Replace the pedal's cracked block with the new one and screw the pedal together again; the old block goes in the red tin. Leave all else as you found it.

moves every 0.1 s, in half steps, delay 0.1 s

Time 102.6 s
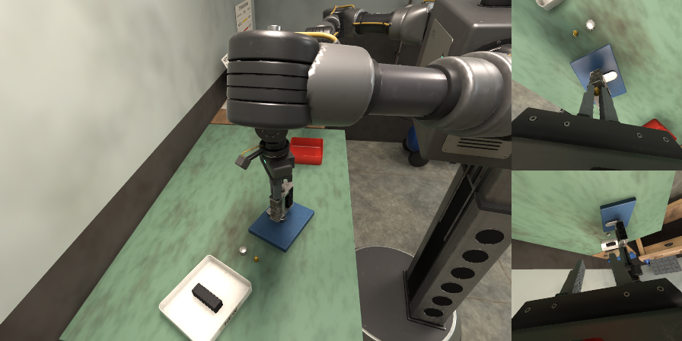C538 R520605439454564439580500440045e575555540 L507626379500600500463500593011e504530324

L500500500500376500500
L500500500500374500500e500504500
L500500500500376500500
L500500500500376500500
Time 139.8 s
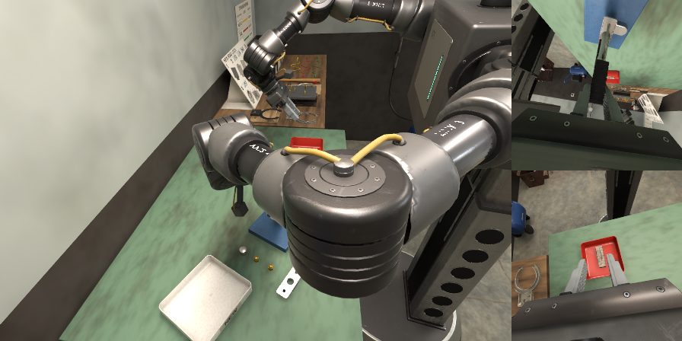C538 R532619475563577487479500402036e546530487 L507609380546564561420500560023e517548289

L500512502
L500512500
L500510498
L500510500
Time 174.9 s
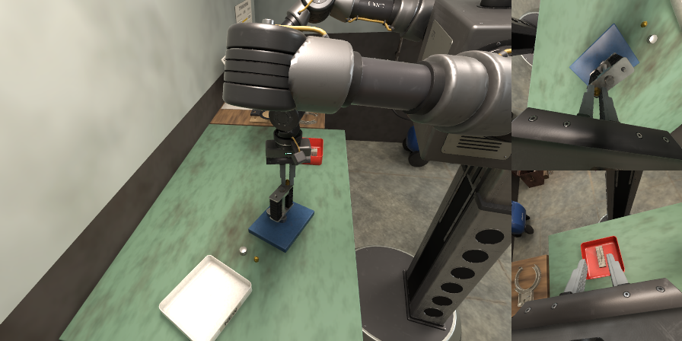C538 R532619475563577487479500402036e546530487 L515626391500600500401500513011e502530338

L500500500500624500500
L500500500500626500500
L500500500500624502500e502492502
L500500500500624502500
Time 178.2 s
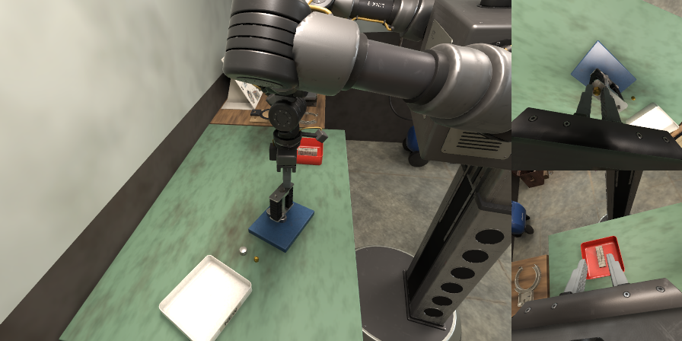C538 R532619475563577487479500402036e546530487 L515626391500600500494500400017e503523340

L502496500500376500500e499506496
L500498500500376500500
L498498500500376500500e500502498
L500500500500376500500
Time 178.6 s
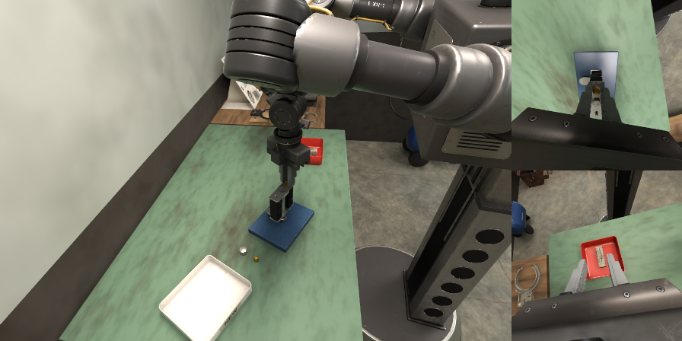C538 R532619475563577487479500402036e546530486 L515625391500600500571500430017e503524340

L500500500500376500500
L502500500500376500500e498504498
L500500502500376500500
L500500502500376502500
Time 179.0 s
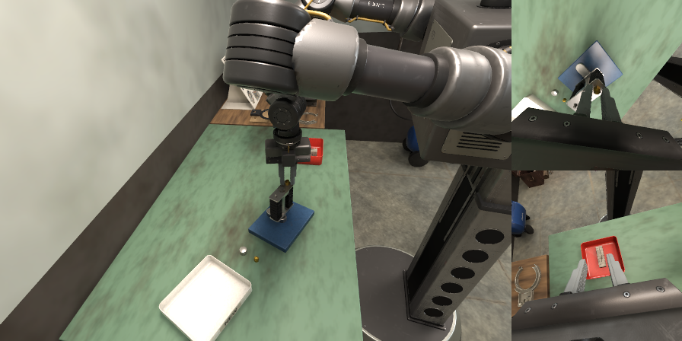C538 R532619475563577487479500402036e546530487 L515625391500600500600500510017e503525339

L500500500500376502500
L502500498500376500500e499504496
L502498500502376500500
L500498500500374500500
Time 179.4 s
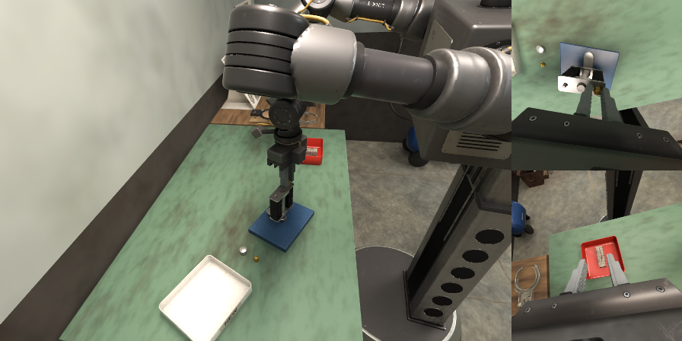C538 R532619475563577487479500402036e546530487 L515626391500600500557500582017e503527339

L500500500500376500500e498506498
L500500500500376500500
L500500500500376500500
L500500500500376500500e498504498
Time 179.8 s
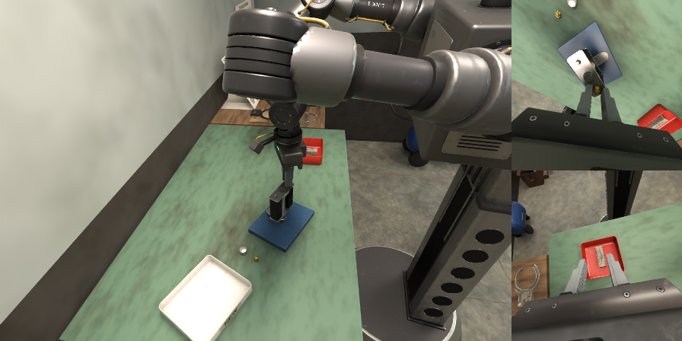C538 R532619475563577487479500402036e546530487 L515625391500600500473500596017e502528338

L500500500500376500500
L500502500500374500500
L502504500500376500500e498506500
L500504500500376500500
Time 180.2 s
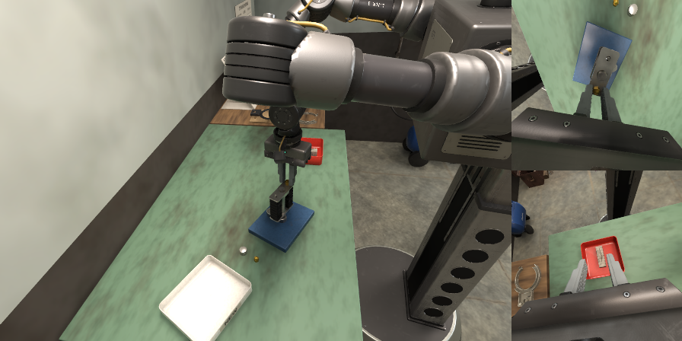C538 R532619475563577487479500402036e546530487 L515625391500600500409500542017e502529338

L500504500500388500500
L500504500500428500500
hold
L500500500500496500500
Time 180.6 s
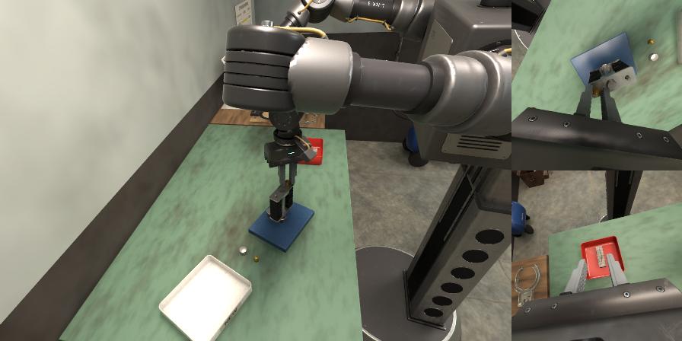C538 R532619475563577487479500402036e546530487 L515626391500600500405500470017e502531338

hold
L502500500500500500483
hold
hold
hold
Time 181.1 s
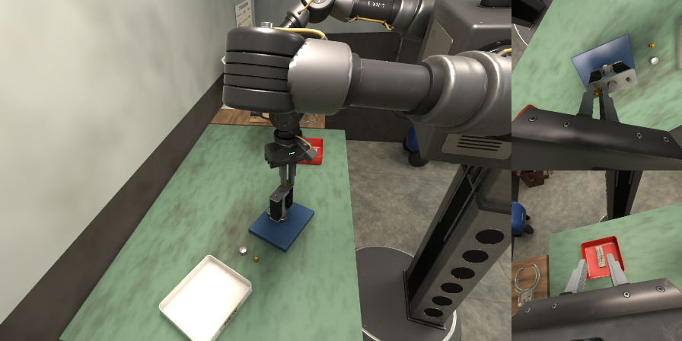C538 R532619475563577487479500402036e546530487 L515627391500600500405500468012e502531338

hold
L500500500500530500500
L500500500500578500500e500492498
L500500500500612500500
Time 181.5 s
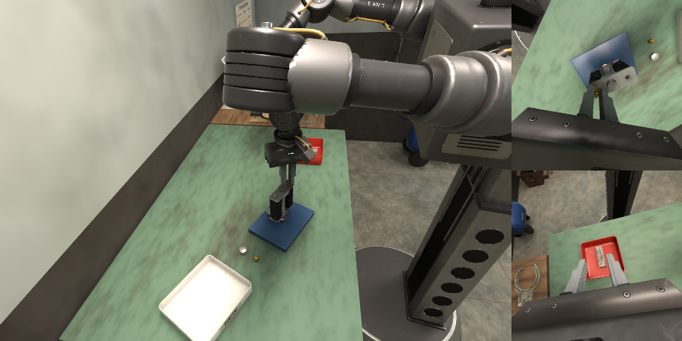C538 R532619475563577487479500402036e546530487 L515627391500600500402500482011e502531338

L500500500500622500500
L500500500500624500500e502490502
L500500500500624500500
L500500500500624500500
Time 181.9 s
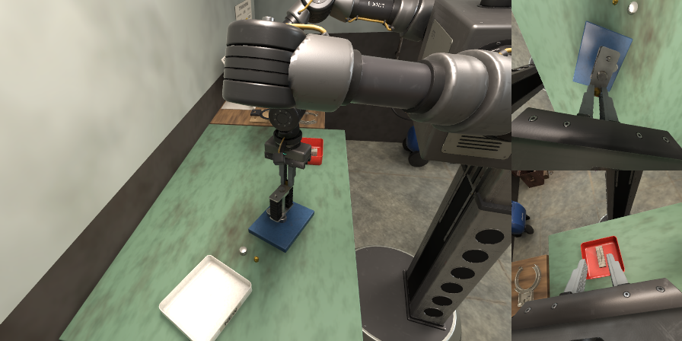C538 R532619475563577487479500402036e546530487 L515627391500600500422500562011e502530338

L500500500500624500500
L500500500500626500500e502490502
L500500500500626500500
L500500500500624500500
